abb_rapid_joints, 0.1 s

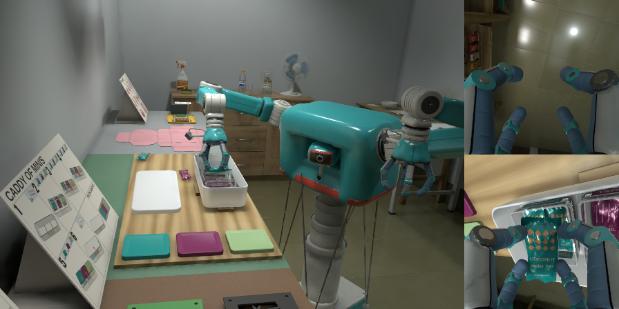R joints 100 56 -75 100 102 -68 -117, 518 -102 909, 19 35 -92, -98 -1 -20, 46, tips 0 -29 122, 31 0 123, 0 31 123, -31 0 123. L joints 96 110 -64 116 -63 104 -116, 335 443 990, 0 0 -100, -85 -52 0, 57, tips 0 35 123, 35 0 123, 0 -35 123, -35 0 123. Torso joints 284. Base. Camera 1209 865 1323, -59 -75 -30, -80 60 5
T_ROB_R: MoveAbsJ [100.1,55.9,-75.1,99.5,102.1,-67.9,-117.3], vmax, fine, tool0;
T_ROB_R: g_MoveTo 46.5;
T_ROB_R: Set_thumb [0.0,-29.3,122.3];
T_ROB_R: Set_index [30.9,0.0,122.7];
T_ROB_R: Set_middle [0.0,30.6,122.5];
T_ROB_R: Set_ring [-31.0,0.0,123.0];
T_ROB_L: MoveAbsJ [95.7,109.8,-64.5,116.3,-62.6,103.8,-115.8], vmax, fine, tool0;
T_ROB_L: g_MoveTo 56.6;
T_ROB_L: Set_thumb [0.0,34.9,123.1];
T_ROB_L: Set_index [35.0,0.0,123.0];
T_ROB_L: Set_middle [0.0,-35.1,122.9];
T_ROB_L: Set_ring [-35.3,0.0,123.4];
Set_torso [284.2];
Set_base [0.0,0.0,0.0];

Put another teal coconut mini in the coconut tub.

T_ROB_R: MoveAbsJ [99.2,50.7,-76.0,99.2,98.1,-63.6,-125.6], vmax, fine, tool0;
T_ROB_R: g_MoveTo 31.7;
T_ROB_R: Set_thumb [0.0,-23.3,121.1];
T_ROB_R: Set_index [20.2,0.0,119.6];
T_ROB_R: Set_middle [0.0,20.0,119.5];
T_ROB_R: Set_ring [-19.6,0.0,119.6];
T_ROB_L: MoveAbsJ [95.7,109.7,-64.5,116.4,-62.6,103.8,-115.7], vmax, fine, tool0;
T_ROB_L: g_MoveTo 56.5;
T_ROB_L: Set_thumb [0.0,34.4,123.1];
T_ROB_L: Set_index [35.1,0.0,123.0];
T_ROB_L: Set_middle [0.0,-35.5,123.7];
T_ROB_L: Set_ring [-34.9,0.0,123.3];
